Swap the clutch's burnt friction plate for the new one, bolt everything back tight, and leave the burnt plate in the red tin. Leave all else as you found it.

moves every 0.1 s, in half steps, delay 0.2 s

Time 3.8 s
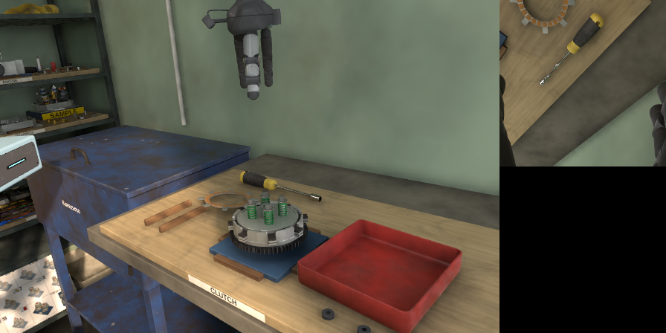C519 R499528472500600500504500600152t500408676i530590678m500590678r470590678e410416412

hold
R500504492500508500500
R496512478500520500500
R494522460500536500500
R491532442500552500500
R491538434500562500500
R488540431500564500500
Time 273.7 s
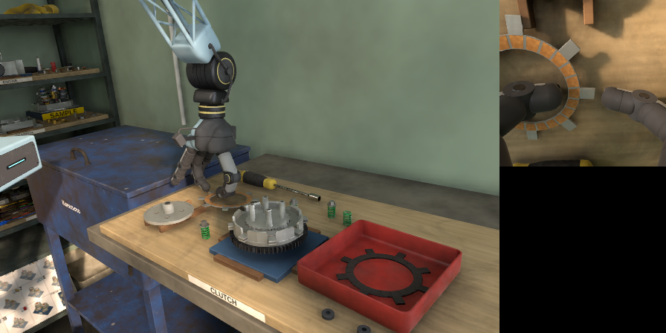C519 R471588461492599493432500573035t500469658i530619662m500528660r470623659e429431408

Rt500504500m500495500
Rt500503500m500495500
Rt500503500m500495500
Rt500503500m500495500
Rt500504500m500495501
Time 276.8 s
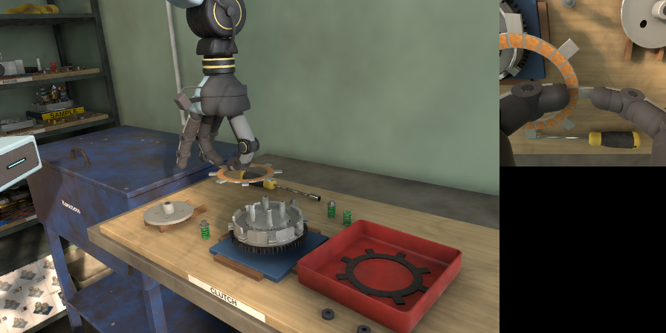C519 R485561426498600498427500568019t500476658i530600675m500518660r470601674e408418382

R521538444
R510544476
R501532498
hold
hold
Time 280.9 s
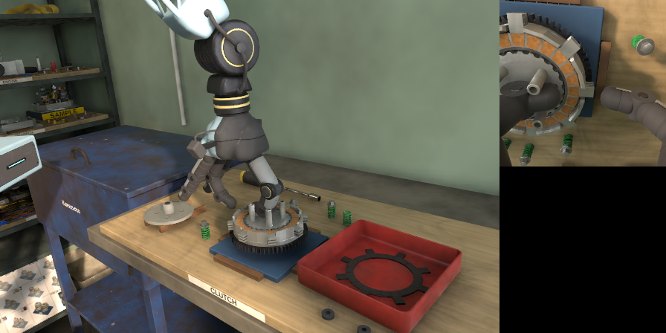C519 R491576410501600500424501565036t500468658i530624658m500527660r470621660e416425375

Ri500503497
R500500500i500503497
R500492500i500505496r500502498
R500484500i500503497
R500472500
R500462500t500502500i500503497m500498500r500502498
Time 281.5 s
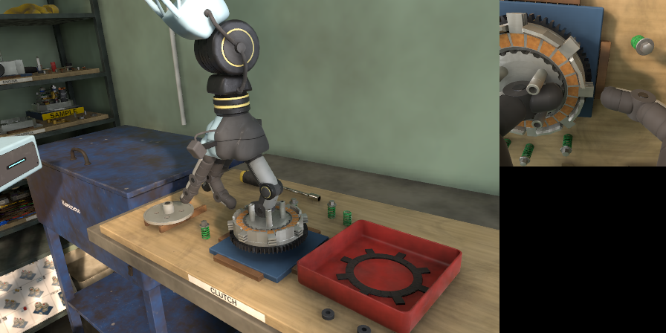C519 R491575410501600500424501565034t500469658i530621660m500527660r470623659e415424375

R500452500t500502499m500498499
R496446501t500503499i500503497m500495498r500499500
R473458516t500500499i500505496m500499500r500502498
R447480532t500501499i500504496m500497499
R424506547t500501500i500505496m500502501
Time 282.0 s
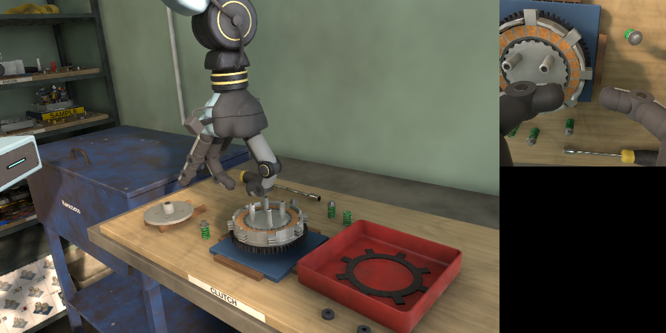C519 R490563410501600500424501565029t500471658i530619662m500524659r470620661e407418376

R414524555501502502500i500505496r500505496
R408534556r500505496
R408536556i500503497
R408534554r500501499
R413532553501500502500r500501499
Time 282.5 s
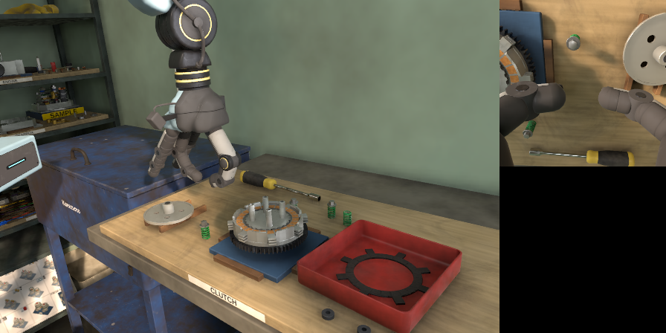C519 R469567423501600500424501565030t500472658i530624657m500525660r470624658e401412385

R429526544
R449518532r500502498
R473510516
hold
R500500500
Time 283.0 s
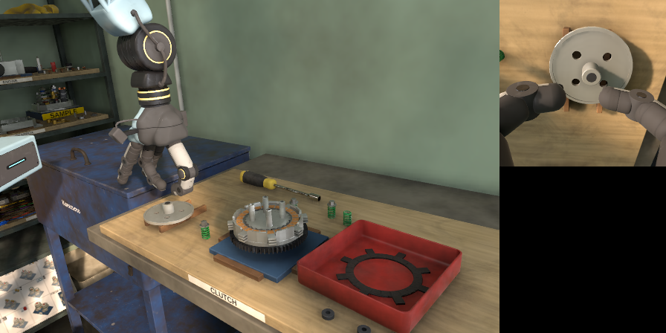C519 R451574434501600499425501566030t500472657i530625657m500525660r470623659e399410393

hold
Rr500503497
hold
hold
R500506500
R498514501
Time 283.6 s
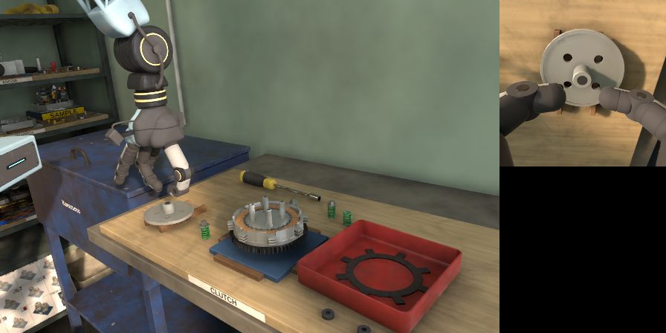C519 R451574434500600500424500565030t500472657i530625657m500525660r470622659e399410393

R498528501501500502500
R500534500
R502534499
R500528500
R498520501
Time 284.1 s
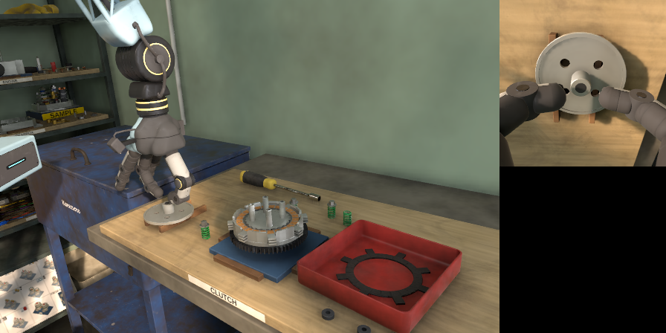C519 R451580434499600500424499565030t500472657i530625657m500525660r470622659e405414393

R498514501
R500508500
hold
hold
Rt500502500m500498500r500502498
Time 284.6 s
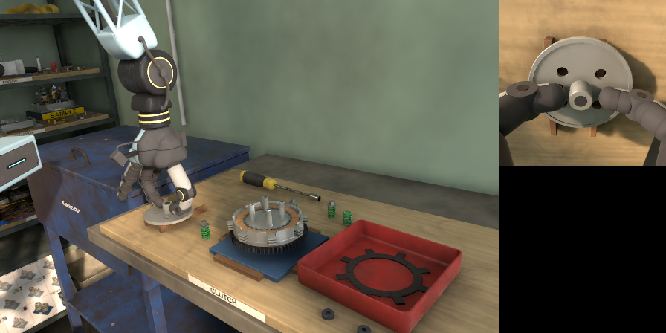C519 R451585434499600500424500566030t500472657i530625657m500525660r470622659e408415394

Rt500505500m500495500
Rt500508500m500491500
Rt500510500m500495500r500503497
Rt500498500m500495500
Rt500498499i500499501m500497498r500503497
Rt500501498i500494505m500491495r500500499
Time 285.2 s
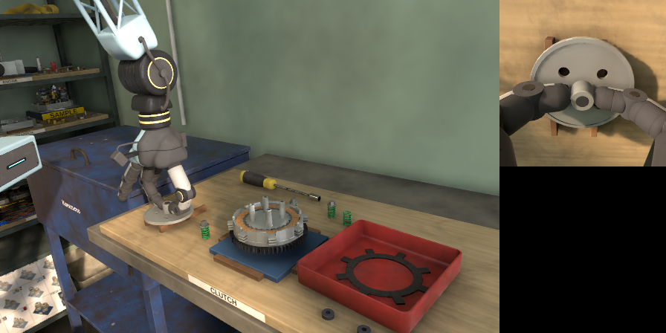C519 R451584434500600500424500566018t500479658i530625657m500520661r470621660e408415394

Rt500506496i500493506m500488493r500496503
Rt500507496i500492506m500488494r500494505
Rt500508497i500492506m500488495r500494504
Rt500508497i500492506r500496503
Ri500492505r500496502
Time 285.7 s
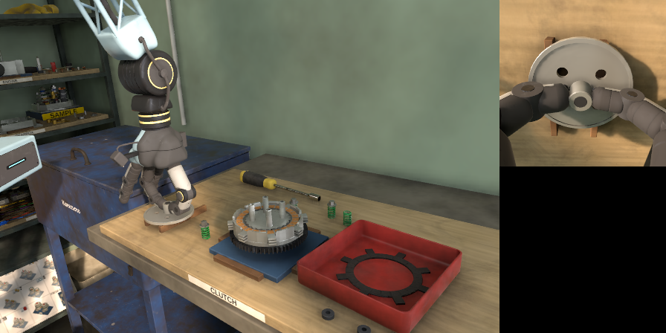C519 R451585434500600500424500566017t500477657i530617663m500517659r470613667e408415394

Rt500508497i500492505m500488494r500495503
Ri500492505
R500494500i500492505r500494504
R500490500i500492505r500494503
R499482498i500493504
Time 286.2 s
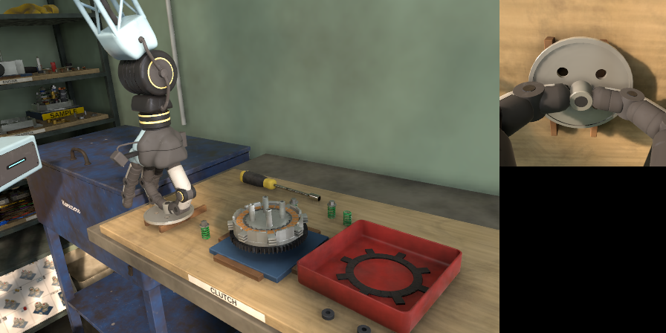C519 R451584434499600500424500566016t500478657i530605671m500517659r470607671e408415394

R501478498
R508466493r500496502
R521460486r500495502
R547456469
R570460454
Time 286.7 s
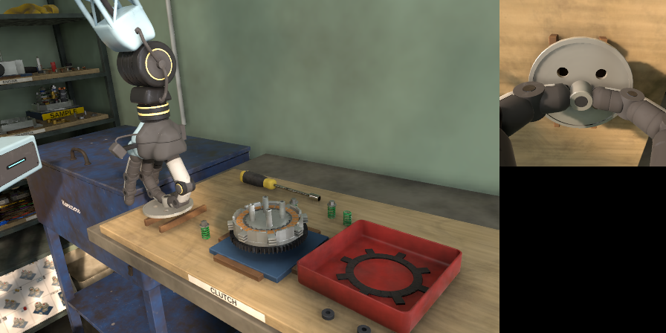C519 R452578433500600500424500566016t500478657i530597676m500517660r470600674e402412392

R582462447i500499500r500498501
R584464444
R586464444
R587466443i500498500
R587474441
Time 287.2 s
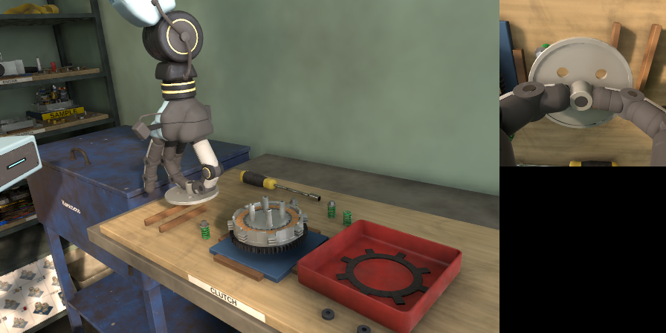C519 R470568421499600500424499565016t500478657i530596676m500517660r470595676e403414381

R587482441499500498500
R587492441
R584498446
R567508457
R545516470
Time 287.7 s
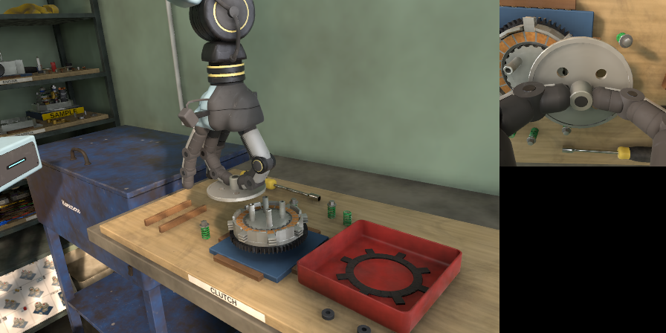C519 R493563406499600501424499565016t500478657i530594676m500517660r470595676e411422372

R523512485
hold
hold
R498500501
hold
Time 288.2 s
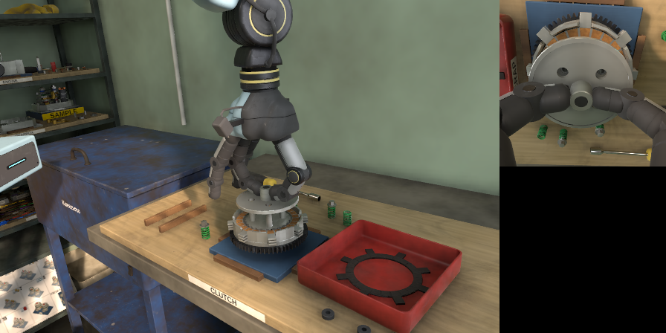C519 R502565401500600500424499566016t500478657i530594676m500517660r470595676e415426370

hold
hold
R501500502501498502500
R499504502
R498506501
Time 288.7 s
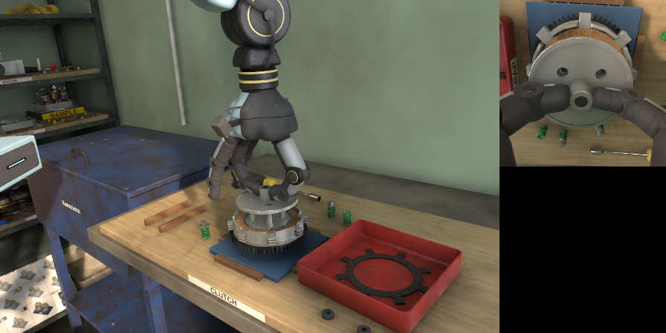C519 R502565401499600500424499565016t500478657i530594676m500517660r470595676e415426370

R500506500
R500504500
R500504500
R500502500
hold
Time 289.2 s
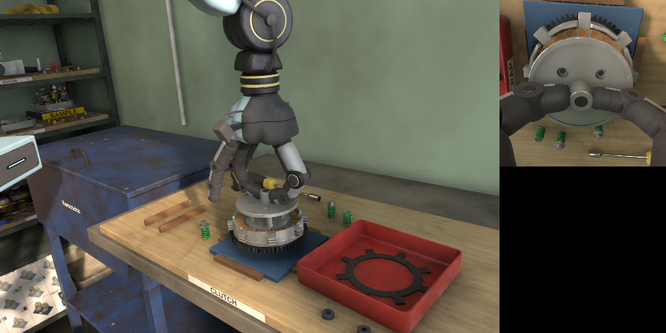C519 R501567401499600500424499565016t500478657i530594676m500517660r470595676e416427370

R500500500
hold
hold
R500506500
R500516500
R500522500
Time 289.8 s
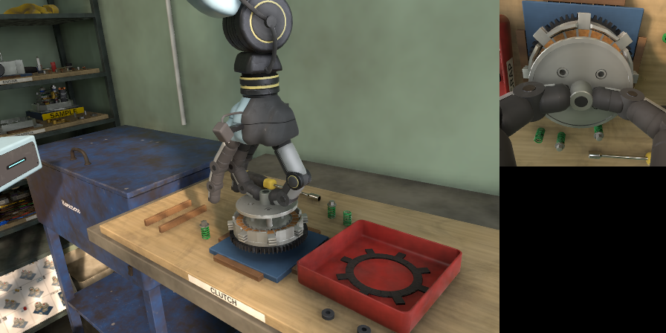C519 R501568401499600500424499565016t500478657i530594676m500517660r470595676e416427370

R500522500
R498518501
R498516499
hold
R500502500
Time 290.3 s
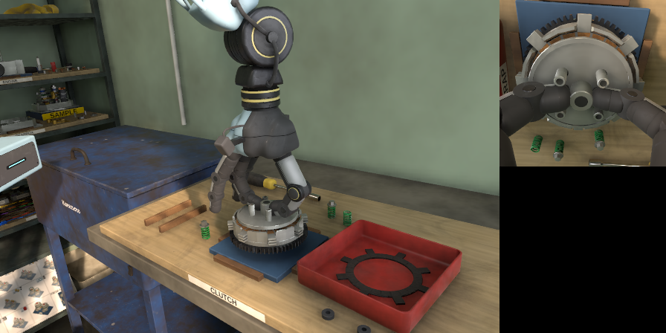C519 R501573401499600500424499565016t500478657i530594676m500517660r470595676e419430369

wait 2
R500500500t500506497m500491496
Rt500502499m500497499
Rt500499500m500499500
Rm500500499
Rt500499500m500501500
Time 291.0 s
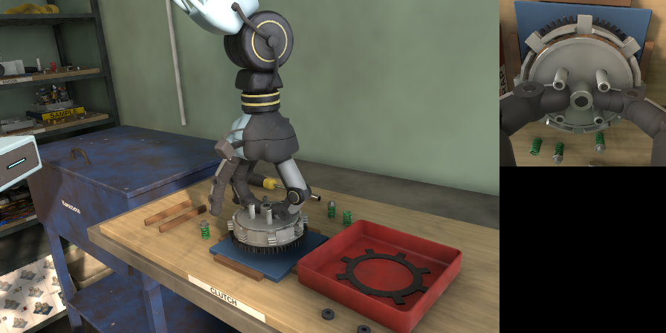C519 R501574401499600500424499565018t500476657i530594676m500518660r470595676e419430369

Rt500499500
Rt500497500i500504498m500504500r500504498
Rt500494500i500512494m500507499r500512494
Ri500516491m500507500r500519489
Rt500498500i500521488m500504500r500519488
Ri500514491m500501500r500516489
Ri500511492r500512491
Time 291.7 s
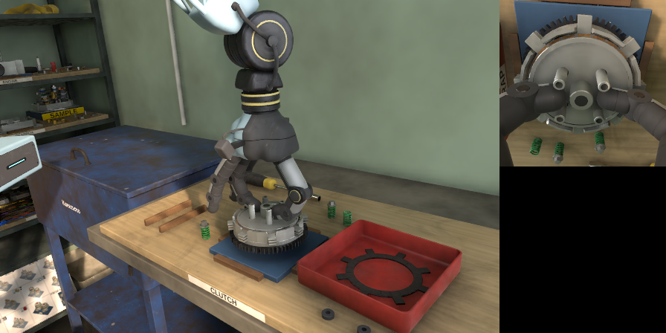C519 R501574401499600500424499565031t500471657i530607669m500526660r470608669e419430369

Ri500507494r500508494
Ri500506495
Ri500504497r500502498
R500498500i500502498
R500494500r500502498
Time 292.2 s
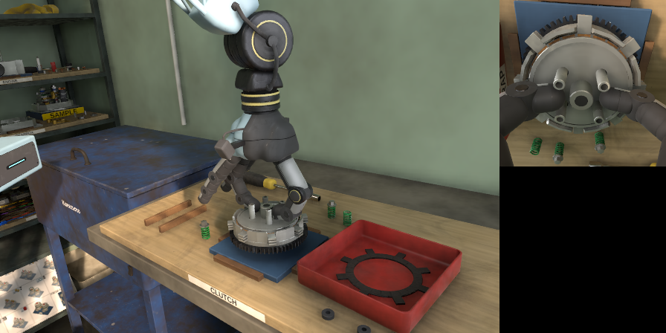C519 R501574401499600500424499565031t500471657i530623658m500526660r470624658e419430369

R500486500
R500478500
R500470500t500502500m500499500r500502498
R499462498t500501500
R502458499501502502500t500503499i500503498m500494498r500499500e482488495
